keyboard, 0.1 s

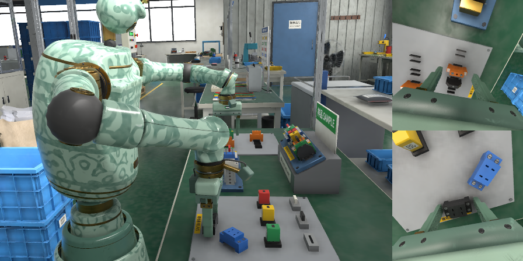R 23 411 709, 0 100 0, -19 0 -98, 72. L 114 359 1309, 0 100 1, -100 0 8, 70. Base. Camera 427, -1 26 97, 100 3 0

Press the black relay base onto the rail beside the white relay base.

R> x25
